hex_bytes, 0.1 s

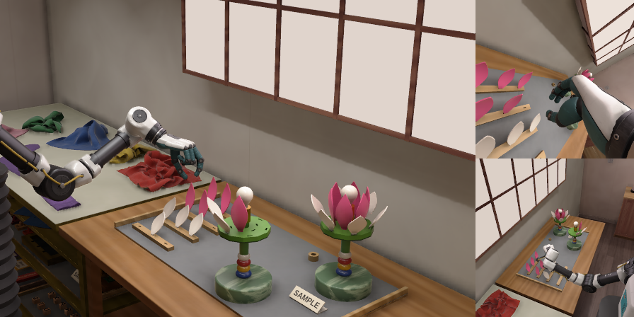R -134 723 1928, 29 93 -23, 94 -32 -9, 23, tips 15 28 125, 24 65 125, 7 66 125, -10 41 66, -22 39 60. Base. Camera 915, 0 33 94, 100 -1 0

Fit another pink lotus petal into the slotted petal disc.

9377BC7FA7F5795697C2E800800800800800800800800800800800800800800800800800800
